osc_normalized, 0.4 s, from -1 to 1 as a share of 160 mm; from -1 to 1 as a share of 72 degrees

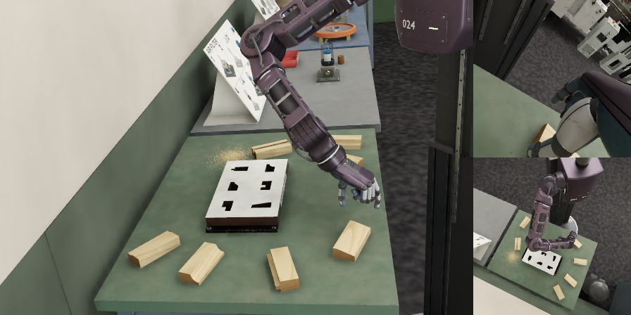R 259 -39 912, -3 -3 -100, -64 77 0, 40, tips 13 3 105, 13 76 106, 5 36 62, -8 34 56, -18 33 50. Base. Camera 969 761 1565, -42 -80 -44, -85 51 -12

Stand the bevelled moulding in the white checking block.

[0.084, 0.081, -0.077, 0.011, -0.016, -0.082, 0.00, 0.000, 0.000, 0.000, 0.000, 0.000, 0.000, 0.000, 0.000, 0.000, 0.000, 0.000, 0.000, 0.000, 0.000, 0.000, 0.000, 0.000, 0.000]
